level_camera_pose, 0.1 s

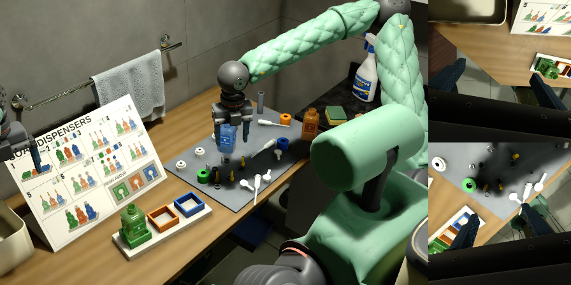R 47 770 1065, 0 100 0, 98 0 20, 72. L -455 639 741, 0 100 0, 80 0 61, 110. Camera 1776, 0 59 81, 100 1 0
R512693516500600500598500520072 L386660435500600500580500561110

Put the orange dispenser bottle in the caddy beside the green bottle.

R523692526500600500599500513072
